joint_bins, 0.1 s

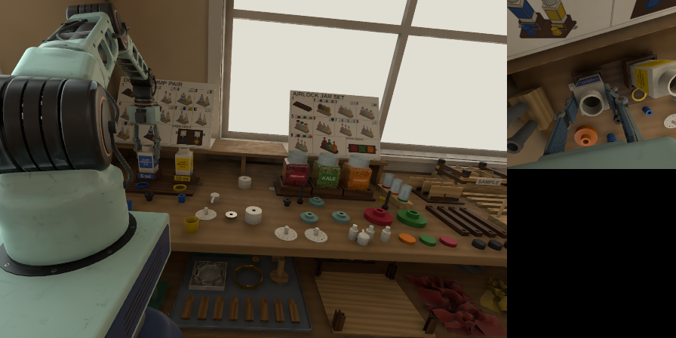R joints -20 62 -14 51 13 68 7, 679 154 977, 0 -1 -100, 1 -100 1, 55. Torso joints 443. Base. Camera -255 -218 1289, 94 -4 -35, -2 -100 8

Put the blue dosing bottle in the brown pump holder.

128 128 128 128 128 128 128 133 128 128 128 128
